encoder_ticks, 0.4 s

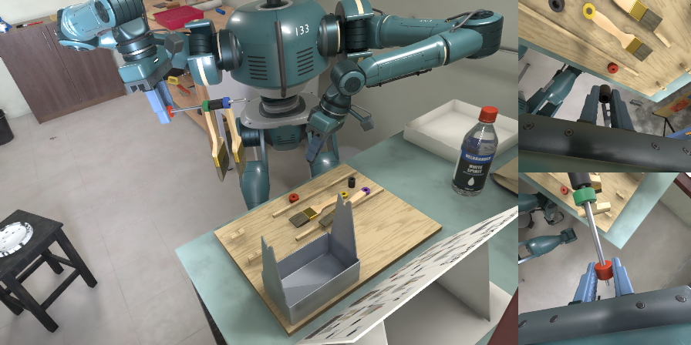R joints 138 55 -112 101 -57 95 -33, 417 -254 1115, 5 13 -99, 98 -21 2, 23. L joints 99 42 -100 127 -83 61 -47, 336 48 913, -2 -38 -92, 78 -59 22, 17. Torso joints 331. Base. Camera 1069 -49 1433, -79 -5 -61, 4 99 -13
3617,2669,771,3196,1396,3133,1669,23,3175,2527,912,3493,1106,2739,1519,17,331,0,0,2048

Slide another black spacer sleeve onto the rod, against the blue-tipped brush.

3617,2670,772,3195,1397,3133,1669,0,3129,2570,1027,3398,1271,2692,1310,0,331,0,0,2048
